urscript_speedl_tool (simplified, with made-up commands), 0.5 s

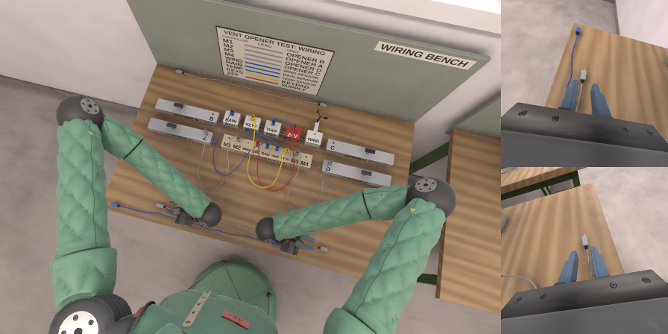R 221 1210 45, 79 58 -20, -25 0 -97, 25. L -311 1209 184, -79 57 21, 26 0 97, 25. Base. Camera 1265, 0 96 28, 100 0 0

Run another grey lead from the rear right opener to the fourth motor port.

right: speedl(in_tool([-0.001, 0.003, 0.078, 0.00, 0.00, 0.00]), a=5)
right: rq_move(198)
left: speedl(in_tool([-0.003, -0.004, 0.077, 0.01, 0.00, -0.01]), a=5)
left: rq_move(198)
set_base([0.000, 0.000, 0.000])
